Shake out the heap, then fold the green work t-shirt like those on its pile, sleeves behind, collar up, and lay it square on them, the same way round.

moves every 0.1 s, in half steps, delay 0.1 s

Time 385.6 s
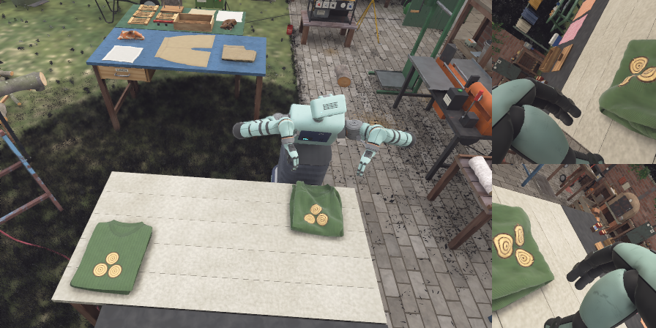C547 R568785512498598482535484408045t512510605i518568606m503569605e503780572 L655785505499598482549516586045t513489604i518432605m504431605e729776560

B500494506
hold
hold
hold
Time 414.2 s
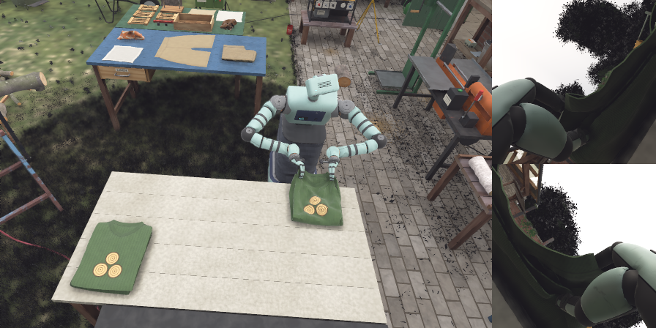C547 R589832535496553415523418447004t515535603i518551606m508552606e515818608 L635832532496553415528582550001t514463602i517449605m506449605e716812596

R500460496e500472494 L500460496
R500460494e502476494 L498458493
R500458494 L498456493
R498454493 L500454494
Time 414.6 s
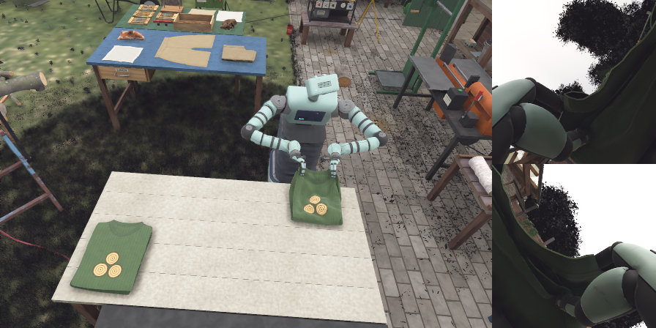C547 R589824533496554416524419447004t515535603i518551606m508552606e515812607 L635824531496553415528582550001t514463602i517449605m506449605e716808596

R499452491 L501454492
R500452489 L500452487e495470496
R500452487e505472493 L499452487e493468495
R499452485e507470494 L499452487e494472498
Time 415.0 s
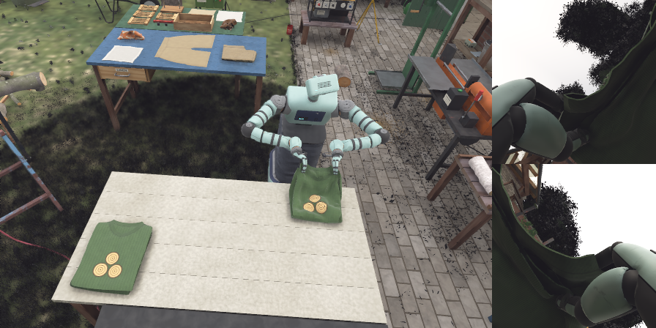C547 R589815530496554416524419447004t515535603i518551606m508552606e515807606 L635814528496553415528582550001t514463602i517449605m506449605e716802596

R499450485e506472496 L499450485
R499448485e508474495 L499448485
R499450485e508476495 L499448485
R498450482e508476495 L500450483
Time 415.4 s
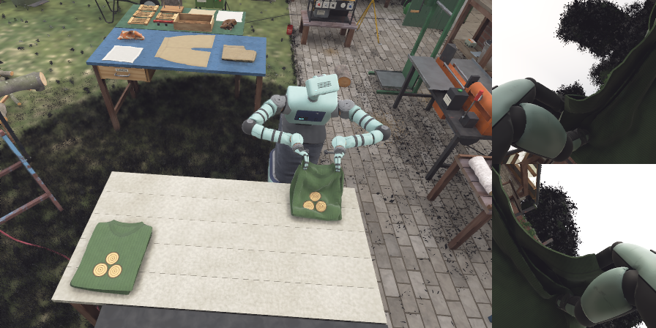C547 R589804526496554416524419447004t515535603i518551606m508552606e516800605 L635804524496553416528582550001t514463602i517449605m506449605e715795595

R498450482e510476495 L500452483
R499450480e510476495 L498450482
R499450480e513476494 L499450480
R500452478 L500452478
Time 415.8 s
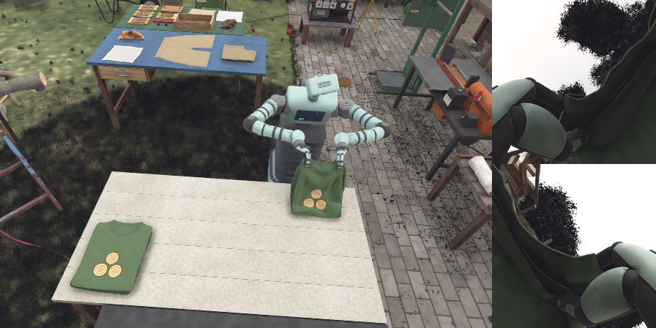C547 R589794521496554416524419447004t515535603i518551606m508552606e518794605 L635794519496553416528582550001t514463602i517449605m506449605e714790595

R498452476 L498452476
R498454476 L498452476
R498454476 L498452478
R498454476 L498454478
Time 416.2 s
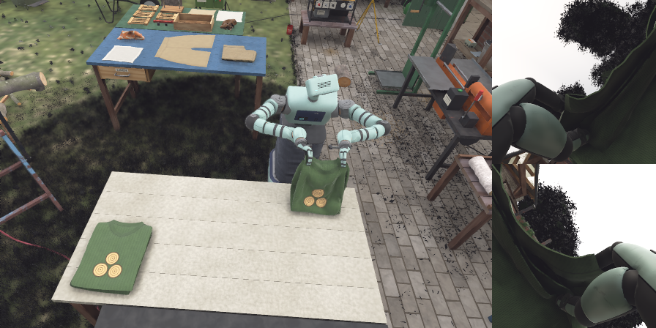C547 R588784515496554416524419447004t515535603i518551606m508552606e521789604 L634784513496553416528582550001t514463602i517449605m506449605e711785595

R500454477 L500454477
R500456478e522476493 L500456477e480478497
R499456480 L499456480
R499454480 L498454482
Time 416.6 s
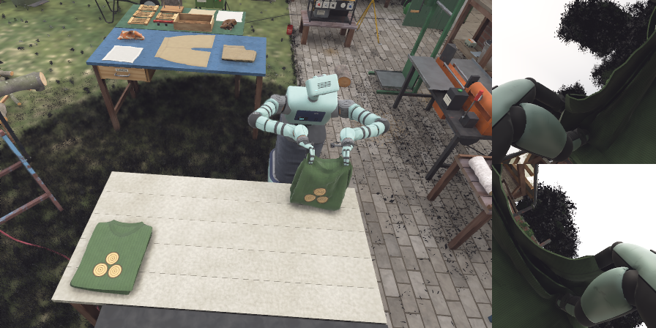C547 R588775509496554416524419447004t515535603i518551606m508552606e524784603 L634774507496553416528582550001t514463602i517449605m506449605e707780594

R498458482 L498458482
R498458482 L500460483
R499460485 L499458485
R500460487 L501460485
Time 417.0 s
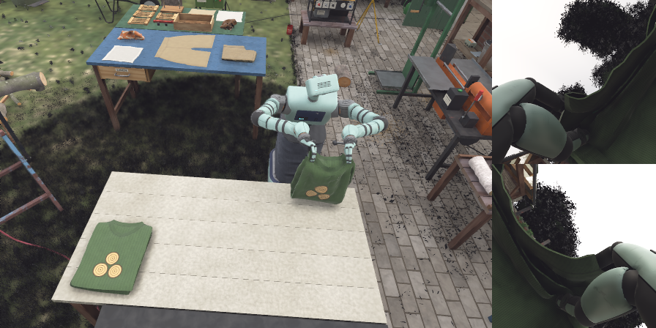C547 R588766504496554416524419447004t515535603i518551606m508552606e529780602 L634766503496554416528582550001t514463602i517449605m506449605e703776594

R500462487 L500462487
R499462487 L498464489
R498466489 L500464489
R499468491 L499466491
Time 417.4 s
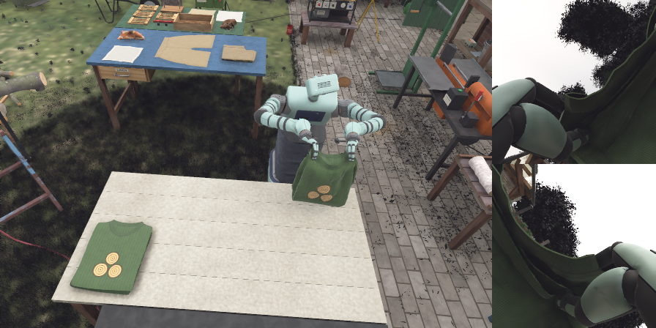C547 R588759501496554416524419447004t515535603i518551606m508552606e533776601 L634758499496553416528582550001t514463602i517449605m506449605e699773593

R501470492e522484498 L498470493e478486500
R500470494 L500472494
R500472496 L500472496
R500476496 L500476496
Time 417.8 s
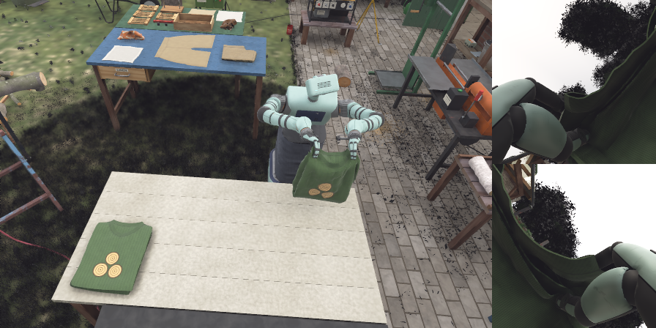C547 R588753498496554416524418447004t515535603i518551606m508552606e537772601 L634752496496553416528582550001t514463602i517449605m506449605e695769594

R500482496 L500480496
R499484497 L499484497
R499488502 L500488500
hold
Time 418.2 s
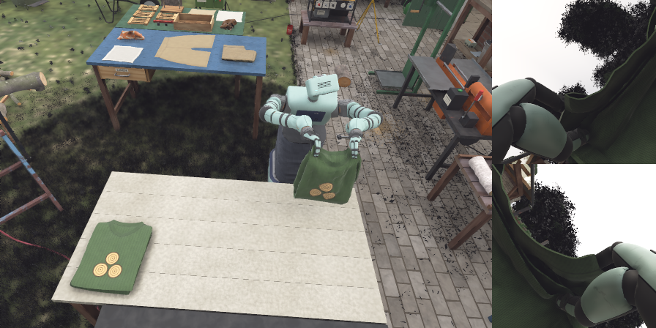C547 R588750497496554416524418447004t515535603i518551606m508552606e539770601 L633749495496553416528582550001t514463602i517449605m506449605e692768594

R500496504
hold
hold
hold
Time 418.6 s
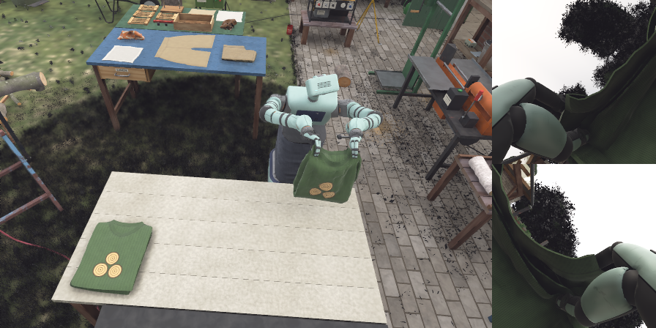C547 R588749497496553416523418447004t515535603i518551606m508552606e540770601 L633749495496553415528582550001t514463602i517449605m506449605e692768594

hold
L502496505
hold
L500498504
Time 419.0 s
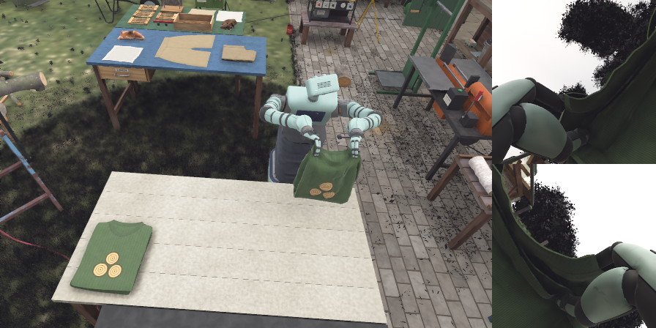C547 R588750497496553416523418447004t515535603i518551606m508552606e540770601 L634749495496553415528582550001t514463602i517449605m506449605e692768594

hold
hold
hold
hold
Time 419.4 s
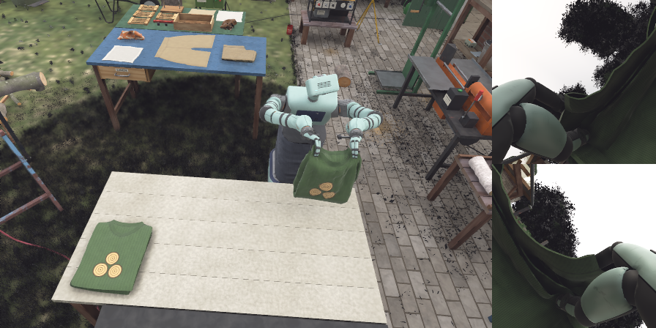C547 R588750497496553416523418447004t515535603i518551606m508552606e540770601 L634749495496553415528582550001t514463602i517449605m506449605e692768594

hold
L500496504
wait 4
B500499500
B502495500
B504491500
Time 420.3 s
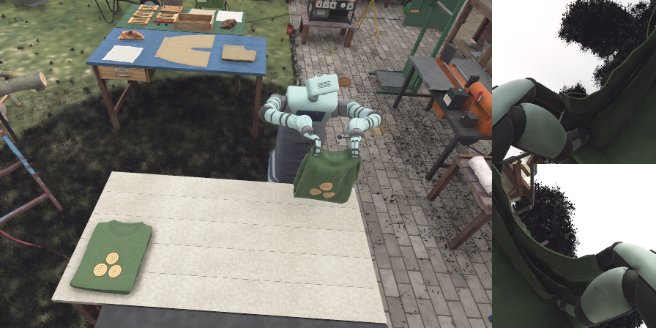C547 R588749497496553416524418447004t515535603i518551606m508552606e540770601 L634749495496553415528582550001t514463602i517449605m506449605e692768594

B505486500
B506482500
B508478500
R497496507 B509474500
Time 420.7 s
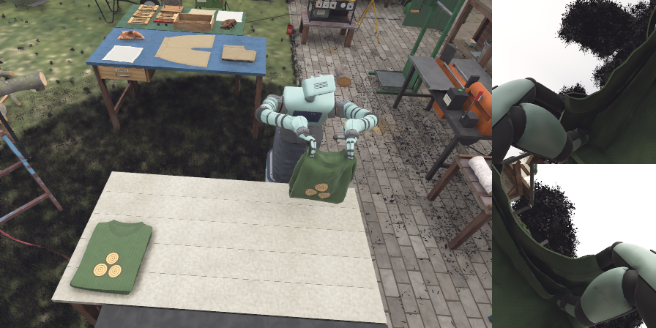C547 R581750494496554416524418447004t515535603i518551606m508552606e534770599 L627749493496553415528582550001t514463602i517449605m506449605e686768592

B511469500
B512465500
B514462499
B515459499
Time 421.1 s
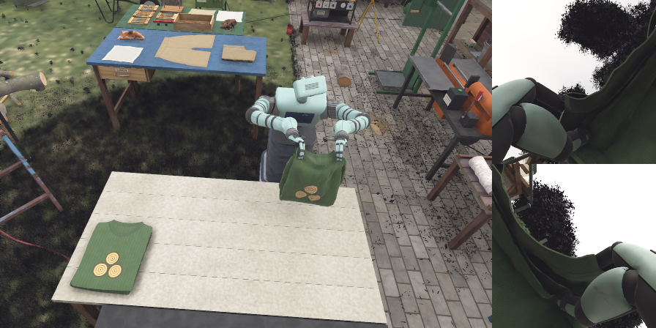C547 R566750491496554416524418447004t515535603i518551606m508552606e520770595 L612749489496553415528582550001t514463602i517449605m506449605e673768588

B516455500
R499496504 B517451500
B519448500
B520446499
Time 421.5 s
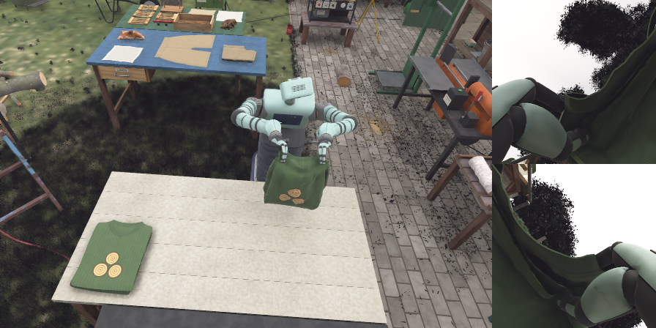C547 R545749484496553416524418447004t515535603i518551606m508552606e500770589 L591749483496553415528582550001t514463602i517449605m506449605e653768582

B520443499
B521441500
B522439500
B523437500
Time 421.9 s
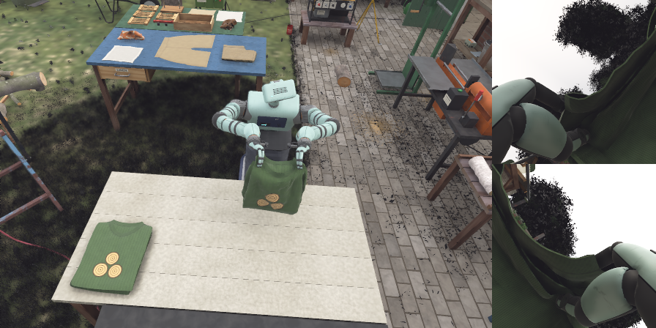C547 R519749477496553416523418447004t515535603i518551606m508552606e474770582 L565749475496553415528582550001t514463602i517449605m506449605e627768574

B523435500
B524433499
B524432499
B524432500
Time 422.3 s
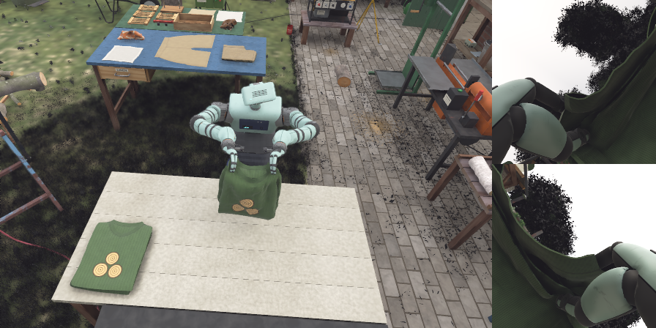C547 R489749468496553416523418447004t515535603i518551606m508552606e445770573 L535749466496553415528582550001t514463602i517449605m506449605e598768566

B525431500
B525430499
B525430499
B525431500
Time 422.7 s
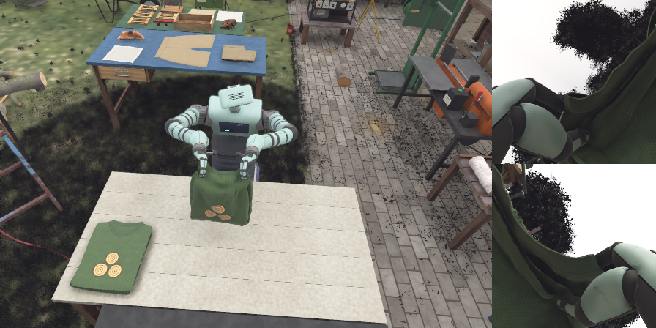C547 R457750459496554416523418447004t515535603i518551606m508552606e413770564 L503749457496553416528582550001t514463602i517449605m506449605e566768557

B525431500
B524432499
B524434499
B524434500
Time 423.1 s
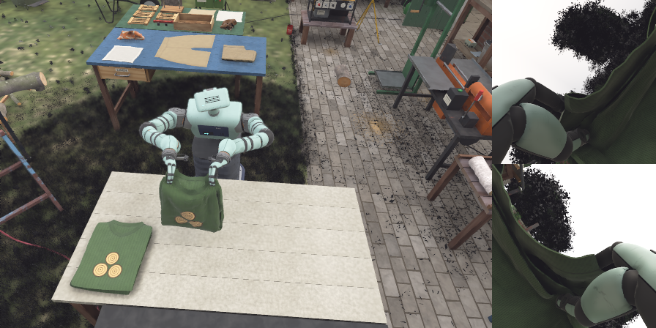C547 R425750450496554416523418447004t515535603i518551606m508552606e382770555 L471749448496553416529582550001t514463602i517449605m506449605e535768547

B523435500
B522438500
B522440500
B521443500
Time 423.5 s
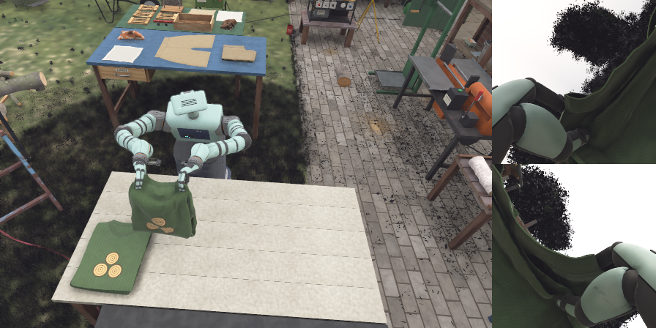C547 R396750441496554416523418447004t515535603i518551606m508552606e353770547 L442749439496553415529582550001t514463602i517449605m506449605e506768539

B519445499
B518448499
B518451500
B517454500
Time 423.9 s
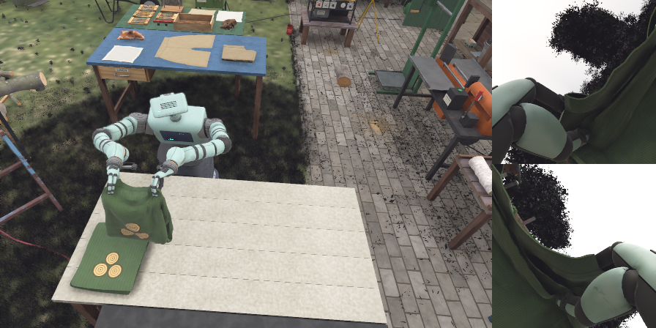C547 R372750435496553416523418447004t515535603i518551606m508552606e327770540 L417749432496553415529582550001t514463602i517449605m506449605e480768531

B515457500
B514461500
B513464500
B512468500
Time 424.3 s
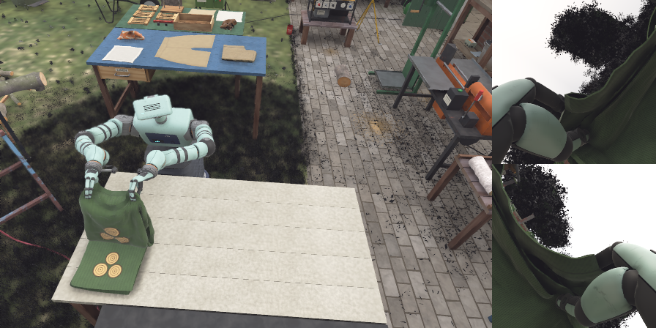C547 R353750429496553416523418447004t515535603i518551606m508552606e308770534 L398749427496553415529582550001t514463602i517449605m506449605e461768526

B510472500
B508476499
B507481499
B505485500
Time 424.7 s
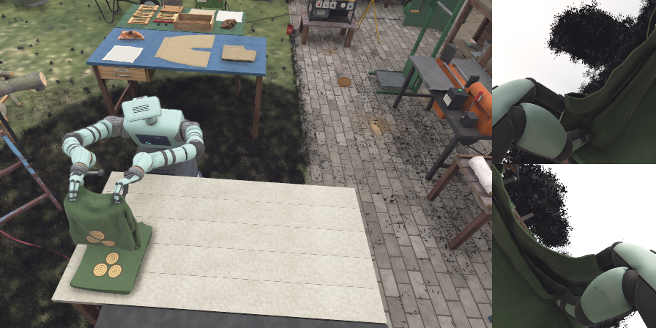C547 R340750425495554416523418447004t515535603i518551606m508552606e294770530 L386749423496553416529582550001t514463602i517449605m506449605e448768522

B504489500
B502494500
hold
hold
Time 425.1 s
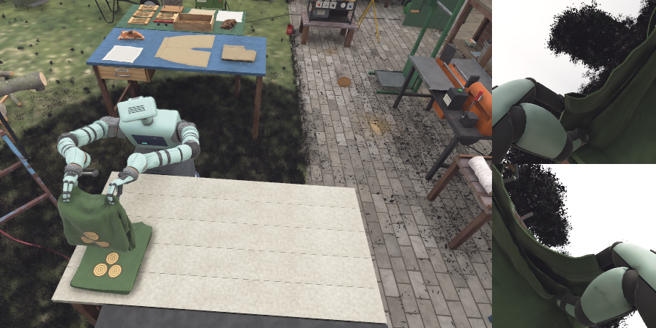C547 R336750424495554416523418447004t515535603i518551606m508552606e289770529 L382749422496553416529582550001t514463602i517449605m506449605e442768520

hold
hold
hold
hold
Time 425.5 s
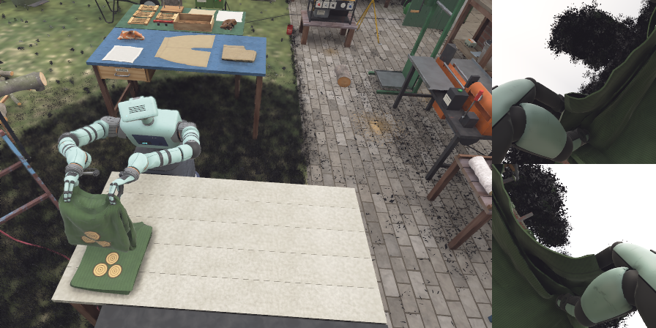C547 R337749425495553416523418447004t515535603i518551606m508552606e289770529 L383749422495553415529582550001t514463602i517449605m506449605e442768520

hold
hold
R500496504
hold
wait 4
